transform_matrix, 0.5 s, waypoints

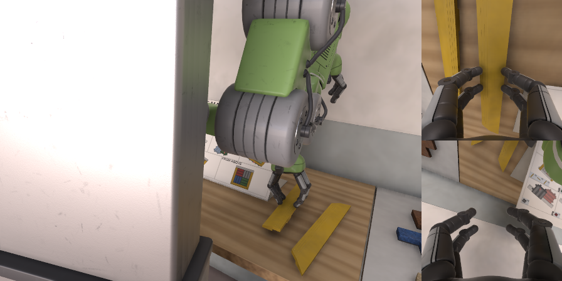R 537 -322 1121, 54 -14 -83, -3 98 -19, 54, tips 18 -35 147, 18 35 147, -18 35 146, -18 -35 147. L 415 -273 824, -6 -18 -98, 33 93 -19, 31, tips 18 23 146, 18 -24 147, -18 -24 147, -18 26 147. Base. Camera -344 -194 1227, 93 21 -31, 24 -97 6
right matrix: -0.838 -0.025 0.545 0.537 -0.122 0.982 -0.142 -0.322 -0.531 -0.186 -0.826 1.121; gripper: 0.054; thumb: 0.018 -0.035 0.147; index: 0.018 0.035 0.147; middle: -0.018 0.035 0.146; ring: -0.018 -0.035 0.147
left matrix: -0.943 0.327 -0.062 0.415 0.333 0.925 -0.181 -0.273 -0.002 -0.191 -0.982 0.824; gripper: 0.031; thumb: 0.018 0.023 0.146; index: 0.018 -0.024 0.147; middle: -0.018 -0.024 0.147; ring: -0.018 0.026 0.147
base: 0.000 0.000 0.000

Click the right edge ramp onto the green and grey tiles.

right matrix: -0.838 -0.025 0.545 0.536 -0.122 0.982 -0.143 -0.322 -0.532 -0.186 -0.826 1.121; index: 0.018 0.034 0.147
left matrix: -0.943 0.327 -0.063 0.415 0.333 0.925 -0.181 -0.274 -0.001 -0.192 -0.981 0.863; gripper: 0.017; thumb: 0.018 0.011 0.142; index: 0.018 -0.004 0.140; middle: -0.018 -0.005 0.140; ring: -0.018 0.005 0.140
